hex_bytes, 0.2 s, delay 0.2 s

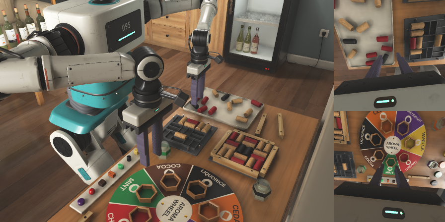R -46 501 552, 0 100 0, -59 0 -81, 40. L 120 604 1012, 0 100 0, -49 0 -87, 52. Base. Camera 668, -1 55 84, 100 1 0

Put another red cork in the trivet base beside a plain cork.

800800800800800800B0E8156C683D7FF8007EC983800800800
